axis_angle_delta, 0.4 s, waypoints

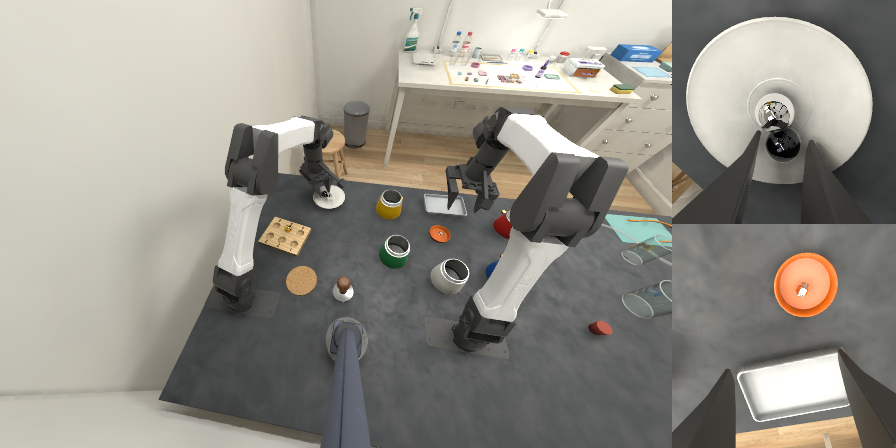R 395 -296 117, 1 2 -100, -2 100 2, 75. L 474 144 27, 7 -1 -100, -71 70 -6, 34. Camera -88 11 635, 57 9 -81, 16 -99 0

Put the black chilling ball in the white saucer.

left position: -0.6 0.2 4.4; rotation: 0.27 0.96 0.00 0.4
